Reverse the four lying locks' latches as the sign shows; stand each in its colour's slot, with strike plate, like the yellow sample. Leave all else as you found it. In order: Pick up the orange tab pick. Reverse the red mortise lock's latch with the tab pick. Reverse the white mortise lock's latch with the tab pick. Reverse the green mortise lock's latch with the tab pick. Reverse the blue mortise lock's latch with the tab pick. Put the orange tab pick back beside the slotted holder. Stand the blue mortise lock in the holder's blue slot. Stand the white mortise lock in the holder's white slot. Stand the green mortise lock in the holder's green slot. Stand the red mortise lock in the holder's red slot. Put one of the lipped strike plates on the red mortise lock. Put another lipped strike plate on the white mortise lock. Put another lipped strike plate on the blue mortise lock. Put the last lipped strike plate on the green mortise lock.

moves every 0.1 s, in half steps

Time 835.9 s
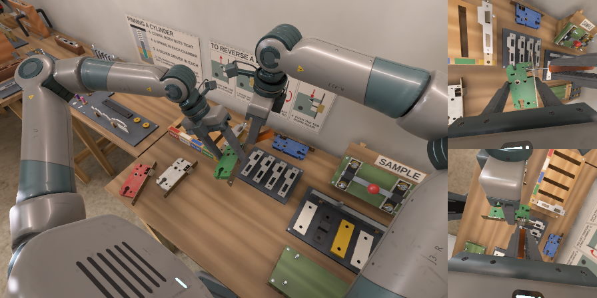C551 R520621355491599504537499593015e592562298 L506638351548586482580449468069e389583370

R504500504
R505500508
R505500508
R505500510
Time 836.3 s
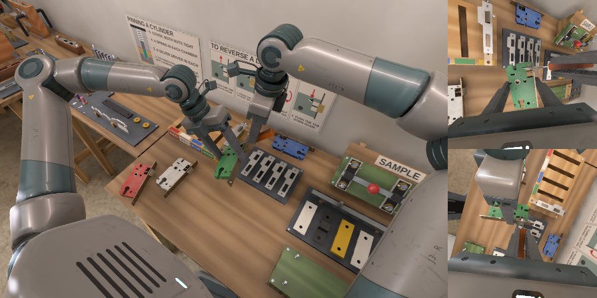C551 R521621356490599504537500593015e592563299 L506639351548586482580449468069e389583370

R507498511
R507498511
R507498511
R507498513
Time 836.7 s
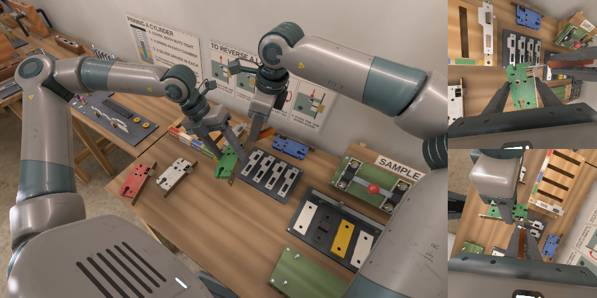C551 R522621358490599502536501593015e592563300 L506638351548586482580449468069e389583370

R507498513 L499496492498502500500
hold
L497496490
R502498498
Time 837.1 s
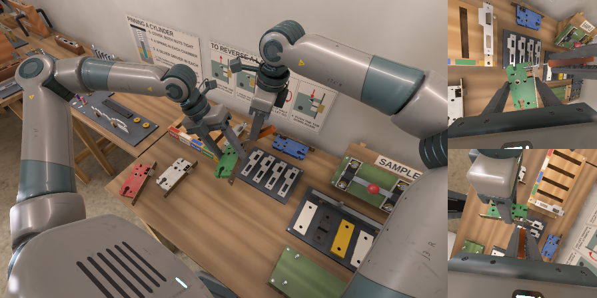C551 R522621359489599501535503593015e591564301 L506638351548586482580449468069e390583370

R497498490
R495498484e501486488
R495494482
R497490482
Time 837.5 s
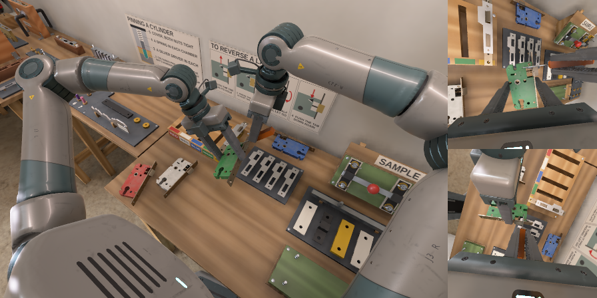C551 R521621357491599504537500593015e592562299 L506639351548586481580449468069e389583370

R503482486502500502500
R515476485503500508500
R525472484505500512500
R535478481508500519500
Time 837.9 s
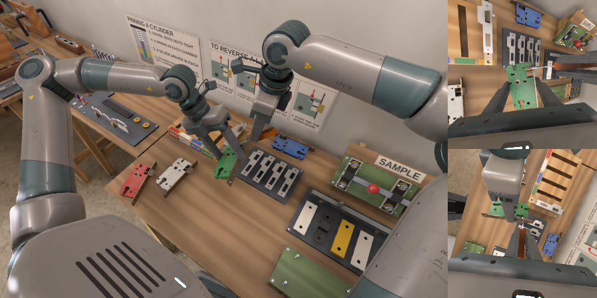C551 R523619355488599506537499593015e595562296 L506638351548586481580449468069e389583370

R536488479510500525500
R539498481513500533500
R537506483513500539500
R535512483515500541500
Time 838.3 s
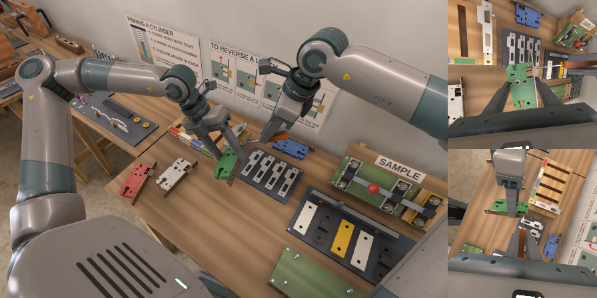C551 R529618352473595512538499593015e608569287 L506638351548586481580449468069e389583370

R531518483516500543500
R527526486518500543500
R521532488518500543500e577594431
R517536491518500543500
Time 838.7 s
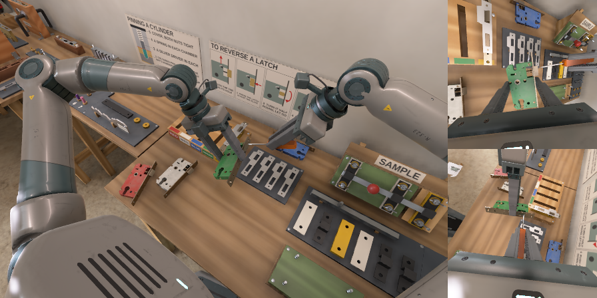C551 R533621351454587519538500593015e622583276 L506638350548586481580449468069e389583370

R513536493515500541500
R511532493515500535500
R508524495512500527500
R504514496507500517500
